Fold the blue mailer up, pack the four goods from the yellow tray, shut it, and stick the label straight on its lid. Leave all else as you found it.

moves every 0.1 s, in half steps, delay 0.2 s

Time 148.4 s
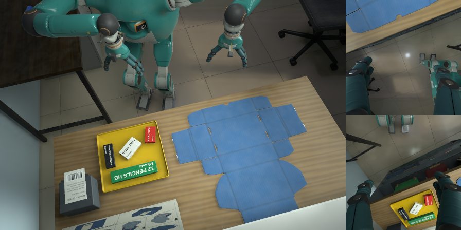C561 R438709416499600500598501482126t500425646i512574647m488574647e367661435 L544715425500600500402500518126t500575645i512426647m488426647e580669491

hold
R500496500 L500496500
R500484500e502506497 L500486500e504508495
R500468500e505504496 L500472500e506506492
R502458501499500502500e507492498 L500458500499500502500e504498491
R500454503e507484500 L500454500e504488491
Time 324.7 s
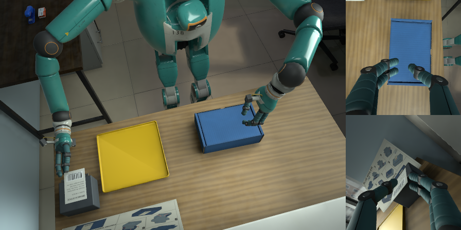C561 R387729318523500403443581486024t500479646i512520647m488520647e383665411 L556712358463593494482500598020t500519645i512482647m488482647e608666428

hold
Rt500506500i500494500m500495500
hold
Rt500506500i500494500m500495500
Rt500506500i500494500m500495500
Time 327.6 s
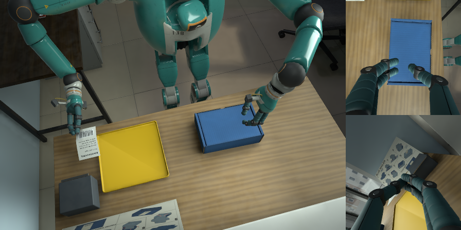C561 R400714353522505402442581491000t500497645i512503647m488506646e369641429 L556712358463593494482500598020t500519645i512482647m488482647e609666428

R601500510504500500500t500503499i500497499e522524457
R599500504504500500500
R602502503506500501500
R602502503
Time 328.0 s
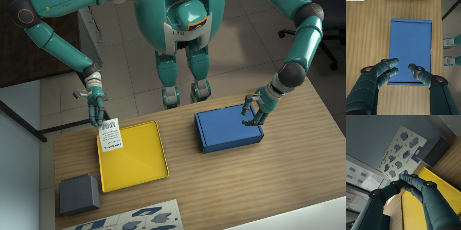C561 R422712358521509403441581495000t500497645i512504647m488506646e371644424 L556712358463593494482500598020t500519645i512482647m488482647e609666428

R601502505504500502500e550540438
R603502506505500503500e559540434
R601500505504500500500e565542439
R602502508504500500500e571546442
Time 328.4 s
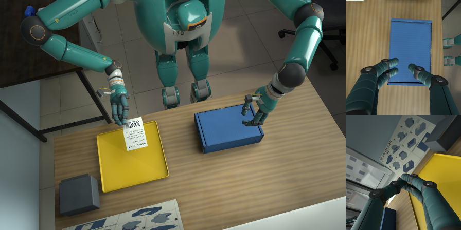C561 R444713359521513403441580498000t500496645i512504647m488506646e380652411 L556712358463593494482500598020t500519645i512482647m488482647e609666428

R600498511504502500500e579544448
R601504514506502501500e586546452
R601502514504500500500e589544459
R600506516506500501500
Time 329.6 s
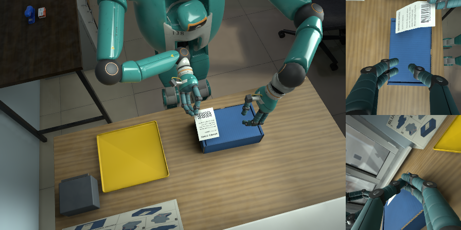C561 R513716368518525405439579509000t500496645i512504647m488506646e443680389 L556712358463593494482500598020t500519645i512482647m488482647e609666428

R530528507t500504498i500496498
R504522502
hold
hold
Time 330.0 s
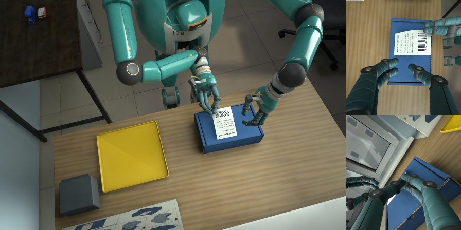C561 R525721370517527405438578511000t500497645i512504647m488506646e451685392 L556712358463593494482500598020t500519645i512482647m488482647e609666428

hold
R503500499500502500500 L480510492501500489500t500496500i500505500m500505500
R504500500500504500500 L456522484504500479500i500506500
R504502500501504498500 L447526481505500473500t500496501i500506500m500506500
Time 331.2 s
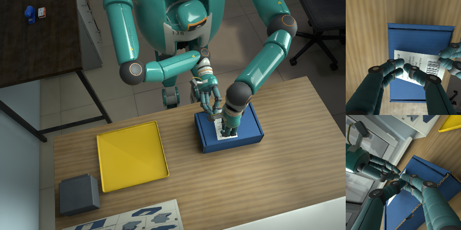C561 R526721370514527405438578513000t500497645i512504647m488506646e454685393 L537724351498600500482500598000t500508646i512494647m488494647e580663412

L500520500m500506498
L500526500t500496498i500504498m500503499
L500522500t500499500i500501500m500501500
L500522500t500496499i500503499m500502499
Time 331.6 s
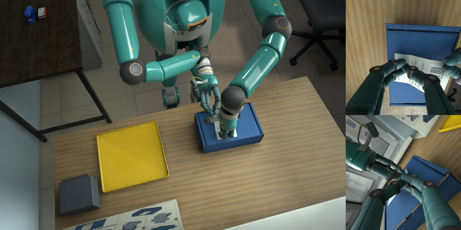C561 R526721370514527405438578513000t500497645i512504647m488506646e454685393 L537727351500600501482499598000t500505644i512497646m488497645e578664412

Rt500502499i500497499m500498500 Lt500494498i500505498m500504499
R504500497t500501500i500499500m500499500
R505498498t500499500i500501500m500501500
R505496498t500498500i500502500m500502500
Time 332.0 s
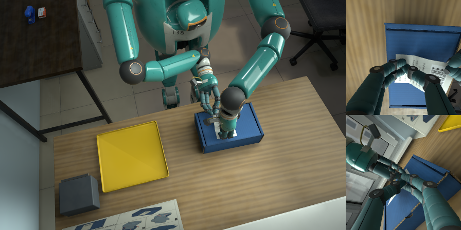C561 R526722370514527405438578513000t500496645i512504647m488506646e454685393 L537728351500600500482500598000t500505644i512498645m488497645e577665412

R505494498t500496500i500504500m500504500
R504496502t500495500i500505500m500504500
R500498509t500489500i500509500m500510500
R498500512m500511500
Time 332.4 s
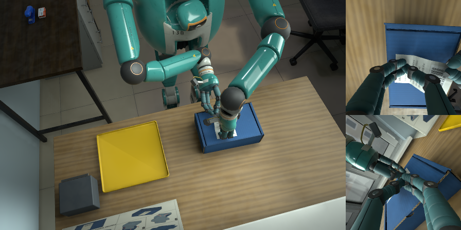C561 R527721370514527405438578513000t500494645i512506647m488508647e455686393 L537728351500600500482500598000t500505644i512498645m488497645e577665412

R498498512m500508499
R496498516t500498500m500501500
R494498520m500497500
R494496520m500496500
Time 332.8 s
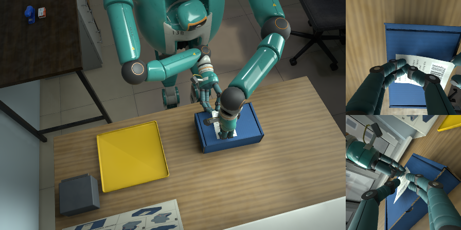C561 R527721373514527405438578513015t500484645i512514647m488518647e455686394 L537728351500600500482500598000t500505644i512498645m488497645e577665412

R495496518
R497498510
R499500502
hold
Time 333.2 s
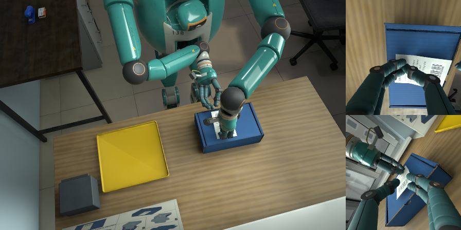C561 R525721378514527405438578513014t500484645i512515647m488515646e456688395 L537728351500600500482500598000t500505644i512498645m488497645e577665412

hold
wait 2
R500500496
hold
hold
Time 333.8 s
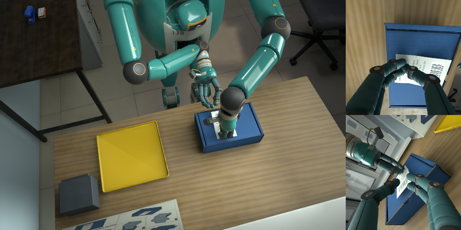C561 R525721379514527405438578513014t500484645i512515647m488515646e456688395 L537728351500600500482500598000t500505644i512498645m488497645e577665412

hold
R498512521504484500500t500505500i500494500m500495500
R498524542508468502500
R504536536509462505500t500505500i500494499e469484486
R512544520509460505500t500505500i500494499m500495500
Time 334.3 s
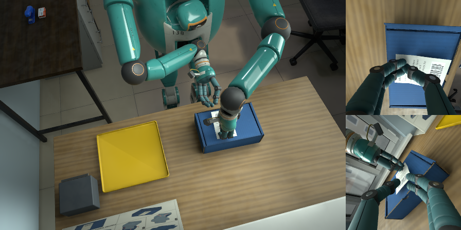C561 R525722382522529407437577509010t500486645i512513647m488513646e455687394 L537728351500600500482500598000t500505644i512498645m488497645e577665412

R518550509510460503500t500505500i500494500m500495500
R519552503510462503500t500505500m500495500
R517538489505478503500t500502500i500499500m500498500
R514524478t500504499i500497499m500497499 L500520504
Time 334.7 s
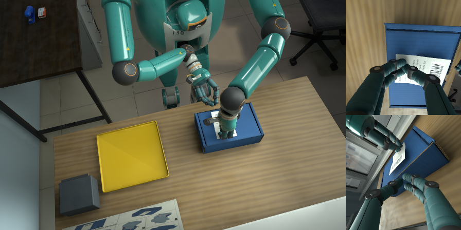C561 R529732387547536419435575495000t500492646i512506647m488508647e448684391 L537728351500600500482500598000t500505644i512498645m488497645e577665412

R508512484t500507497i500494497m500495498 L497520523
Rt500509496i500493497m500493497 L493520544
Rt500505497i500496498m500496498 L491518556
Rt500502499i500498500m500499500 L492516559
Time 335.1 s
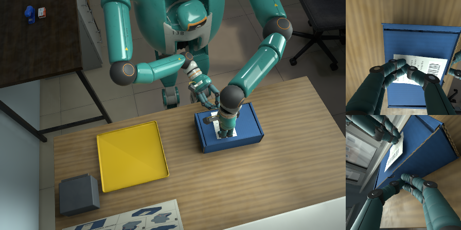C561 R531737384552537423434575492000t500495645i512503646m488505646e446683391 L536728353501600499482501598000t500504644i512498645m488497645e579665412

L490516558
L491514556
Ri500498499 L491514556e528508515
Rt500502499 L495508549
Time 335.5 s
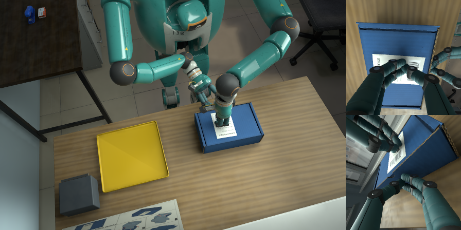C561 R531737384552537423434575492000t500495645i512504646m488505646e446683391 L534729366501600499482501598000t500504644i512497646m488497645e588668416

L506492514
L521476473
L530476441
L534492430t500494497
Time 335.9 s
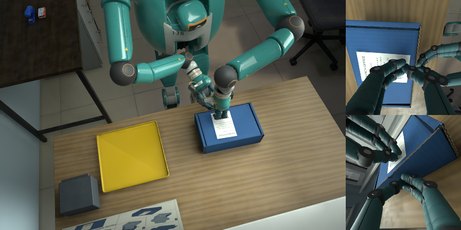C561 R531736384552537423434575492000t500495645i512504646m488505646e446683391 L534727370501600500482500598000t500504644i512497646m488497646e590668417

L534500425
L532504431
L520512456
L507522486
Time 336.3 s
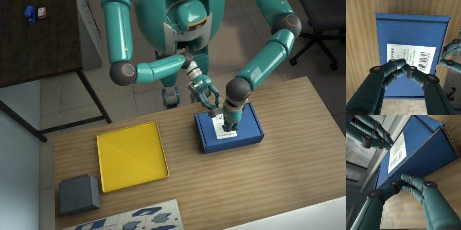C561 R531736384552537423434575492000t500495645i512504646m488505646e446683391 L541725354500600501482499598000t500504644i512497646m488497646e586664414

L501528498t500499500i500501500m500501500
L501526503
L497518523t500499500
L492518545500500500500t500496499i500503499m500502499
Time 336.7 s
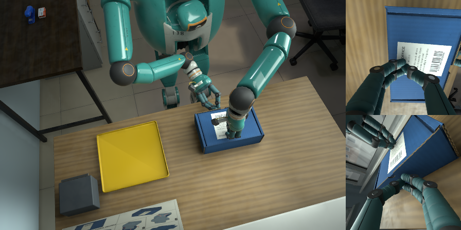C561 R531736384552537423434575492000t500495645i512504646m488505646e446683391 L543728351500600501482499598000t500505644i512497646m488497646e582665413

L490518558t500494497i500506498m500505498e542512519
L491516561
L490514562
L491514561
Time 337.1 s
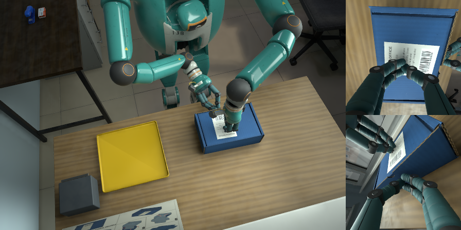C561 R531737384552537423434575492000t500495645i512504646m488505646e446683391 L541728359500600499482501598000t500504644i512497646m488497645e588666416

L491512561
L491512556
L494512537
L498510517
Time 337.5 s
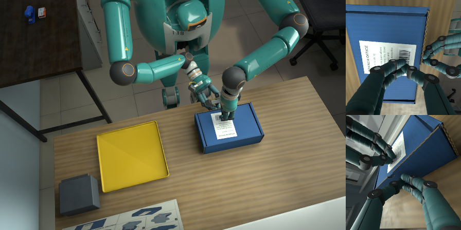C561 R531737384552537423434575492000t500495645i512504646m488505646e446683391 L539729371500600499482501598000t500504644i512497646m488497645e594668419

L501510507
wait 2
Li500505498
R502500501
R501500503
hold
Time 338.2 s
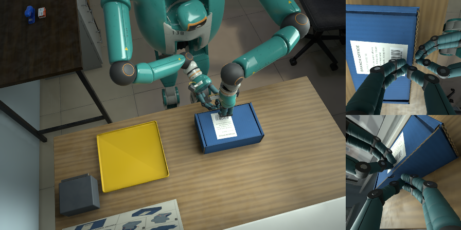C561 R531737384552537423434575492000t500495645i512504646m488505646e446683391 L539729373500600499482501598000t500504644i512497646m488497645e596668420

hold
hold
R466488514506494501500t500501500i500500499m500501500 L502488505
R432472523510490503500t500493500i500508500m500508500 L503464504501500503500
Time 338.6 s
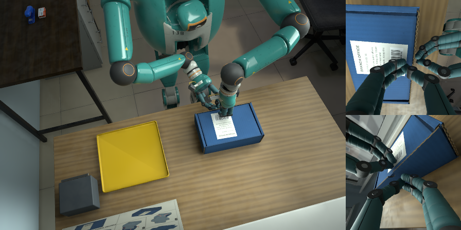C561 R531737384552537423434575492000t500495645i512504646m488505646e446683391 L539729373500600499482501598000t500504644i512498646m488497645e596668420

R418460502510488503500t500484501i500516501m500515501 L512434490497506514500t500501499i500499499m500499499
R420460476512488502500t500482501i500517501m500517501 L527424478493512526500t500512501i500488501m500488501
R424458460512488502500i500514500 L551434459492514532500t500519501i500481501m500481501
R425458459512490504500t500493500m500507500 L565454444492516532500i500481501m500482501
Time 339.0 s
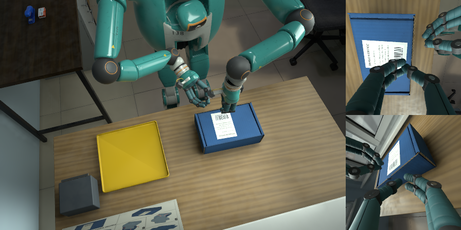C561 R517730386557543430434574492010t500486646i512513646m488513647e433675388 L540719372493600498485501599000t500505644i512497646m488496645e599665421

R423456458512490504500e399394522 L573462434491516531500t500511501
R428460460510490503500i500501500 L568464438491514529500i500494500
R456476477506494501500 L542478463494508520500
hold
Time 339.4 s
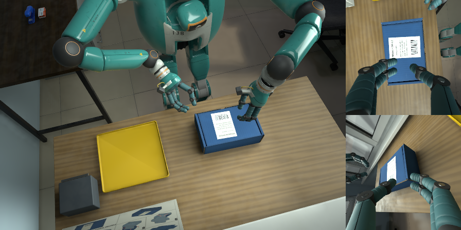C561 R501720377561550439433574493030t500476646i512523646m488523647e410653390 L554708360469595494496505600028t500523645i512478647m488479646e608663427

hold
hold
R500500500
hold
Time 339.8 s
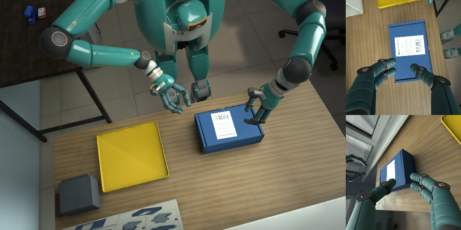C561 R497719375562551441433574493030t500476646i512523646m488523647e402646393 L557706357463593494498506600030t500524646i512477647m488477646e609663428

hold
hold
hold
hold
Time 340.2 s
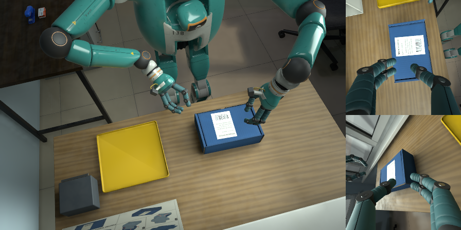C561 R497718375562551441433574493030t500476646i512523646m488523647e402646393 L557706357463593493498506600030t500524646i512477647m488477646e609663428

hold
hold
hold
hold
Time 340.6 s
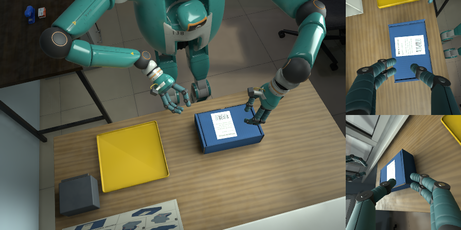C561 R497718375562551441433574493030t500476646i512523646m488523647e402646393 L557706357463593493498506600030t500524646i512477647m488477646e609663428

done
